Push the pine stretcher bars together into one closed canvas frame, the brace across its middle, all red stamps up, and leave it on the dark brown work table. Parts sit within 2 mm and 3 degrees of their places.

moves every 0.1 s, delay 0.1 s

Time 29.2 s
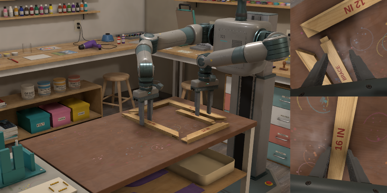C517 R499670695500600500426500433040e504586779 L570660702500600499412499453056e634568652

L501500514501486500500
hold
hold
hold
L500509501e495504502
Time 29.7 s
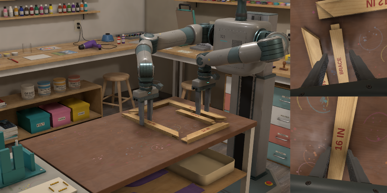C517 R499670695500600500426500433040e504586779 L570661708500600500426500433056e630569653

L500519501
L501525501
L501524501
L500516501
hold
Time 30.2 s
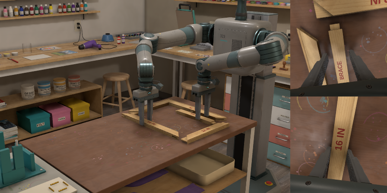C517 R499670695500600500426500433040e504586779 L570668708500600500426500433056e629573653

hold
hold
L501499501499500500460
L501499501499500500460
L501499501500500500460
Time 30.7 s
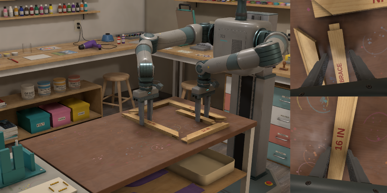C517 R499670695500600500426500433040e504586779 L570670708500600500426500433052e628574654

L500499501500500500490
L500497501500500500490
L500490501500500500490
L500481501
L500471501
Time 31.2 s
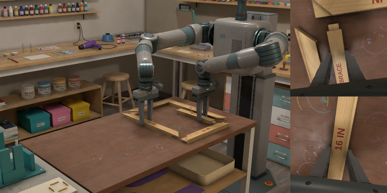C517 R499670695500600500426500433040e504586779 L570669708500600500426500433033e628574654

L501467501
L501474501
L501486501
hold
hold
